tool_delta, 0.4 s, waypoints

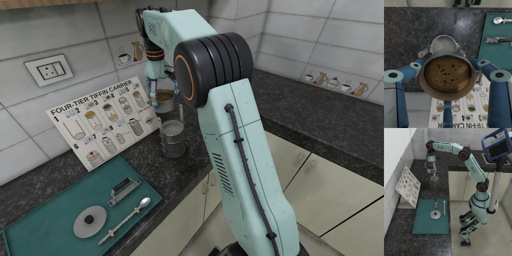R -120 353 579, 0 100 -1, -95 0 -31, 98, tips 0 -57 147, 49 28 147, -50 28 147. Base. Camera 656, 0 67 75, 100 0 0

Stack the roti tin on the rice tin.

R494486502501500500485t500524497i472483495m530482495 B500500500
